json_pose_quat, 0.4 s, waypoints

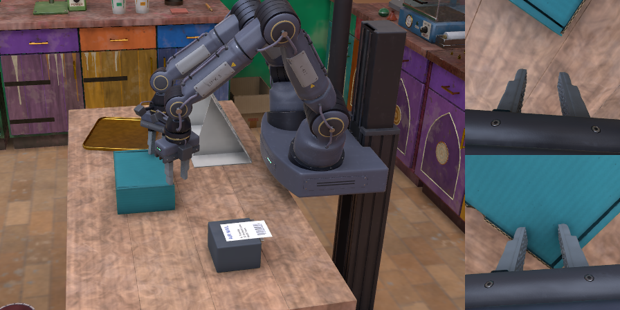R 510 -15 92, 10 11 -99, 73 -69 0, 36. L 473 234 135, 2 -11 -99, -87 -49 4, 36. Base. Camera 596 1724 923, -16 -89 -44, -99 17 2
{"right": {"position": [0.510, -0.015, 0.092], "rotation": [0.028, -0.915, -0.396, -0.069], "gripper": 0.036}, "left": {"position": [0.473, 0.234, 0.135], "rotation": [0.044, 0.863, -0.501, 0.037], "gripper": 0.036}, "base": [0.000, 0.000, 0.000]}

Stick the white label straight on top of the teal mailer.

{"right": {"position": [0.510, -0.015, 0.112], "rotation": [0.029, -0.915, -0.396, -0.069]}, "left": {"position": [0.441, 0.280, 0.135], "rotation": [0.185, 0.911, -0.359, 0.078], "gripper": 0.025}, "base": [0.000, 0.000, -0.001]}
